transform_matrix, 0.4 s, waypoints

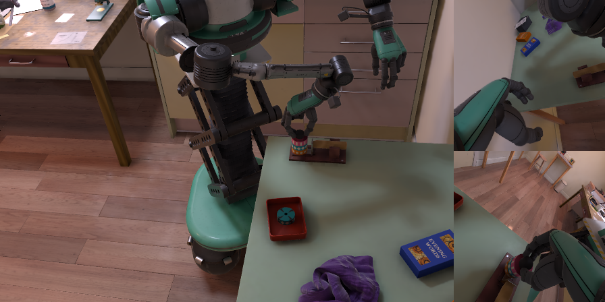R 415 44 84, 0 1 -100, -52 -85 -1, 20, tips 15 31 123, 24 65 125, 6 65 124, -10 40 64, -21 39 58. L 426 300 179, 0 1 -100, -97 23 0, 54, tips 15 -12 124, 24 -81 126, 7 -81 125, -10 -40 66, -22 -39 60. Base. Camera 1336 -498 993, -70 24 -67, 41 91 -10
right matrix: 0.852 -0.524 0.003 0.415 -0.524 -0.852 0.005 0.044 0.000 -0.006 -1.000 0.084; gripper: 0.020; thumb: 0.015 0.031 0.123; index: 0.024 0.065 0.125; middle: 0.006 0.065 0.124; ring: -0.010 0.040 0.064; little: -0.021 0.039 0.058
left matrix: -0.234 -0.972 0.005 0.426 -0.972 0.234 0.010 0.300 -0.010 -0.002 -1.000 0.179; gripper: 0.054; thumb: 0.015 -0.012 0.124; index: 0.024 -0.081 0.126; middle: 0.007 -0.081 0.125; ring: -0.010 -0.040 0.066; little: -0.022 -0.039 0.060
base: 0.000 0.000 0.000

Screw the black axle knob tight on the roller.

right matrix: 0.425 -0.905 0.006 0.415 -0.905 -0.425 0.010 0.043 -0.007 -0.010 -1.000 0.085; gripper: 0.004; thumb: 0.018 0.056 0.114; index: 0.022 0.051 0.121; middle: 0.005 0.052 0.120; ring: -0.010 0.040 0.060; little: -0.021 0.039 0.054
left matrix: -0.234 -0.972 0.005 0.426 -0.972 0.234 0.010 0.300 -0.011 -0.003 -1.000 0.179; middle: 0.006 -0.081 0.125; little: -0.021 -0.039 0.060
